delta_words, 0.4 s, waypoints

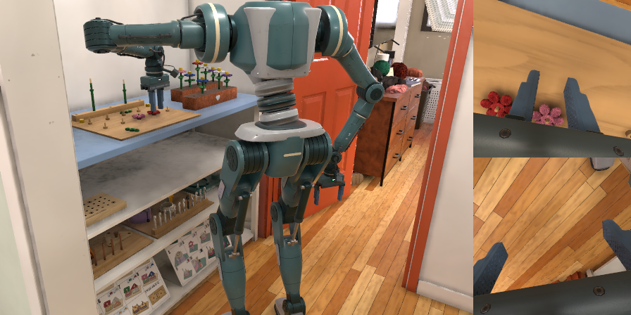R 411 781 1541, 0 100 1, -93 0 -37, 110. L -300 356 1470, 1 100 0, -51 1 -86, 30. Base. Camera 1283, 0 36 93, 100 -1 0

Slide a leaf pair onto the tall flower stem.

R right 0 L left 21 down 16 near 44 tipaway 0 B500500500
